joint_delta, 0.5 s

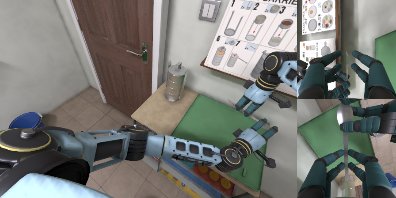R joints 96 5 -113 36 112 -83 -124, 628 -114 1043, 0 0 -100, -88 47 0, 6, tips 19 -12 130, 19 10 131, -19 11 131, -19 -11 131. L joints 43 -4 -77 70 -53 -43 93, 580 -191 1038, 89 -46 -1, 0 2 -100, 24, tips 18 20 131, 19 -20 131, -19 -20 131, -19 20 131. Torso joints 787. Base. Head 31 47. Camera 123 41 1486, 58 36 -73, 52 -85 0

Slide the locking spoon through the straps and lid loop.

R500500500500500500500494t500505498i500493497m500490496r500511495 L502497501495502501500489t500495500i500505500m500505500r500494500 B500500500
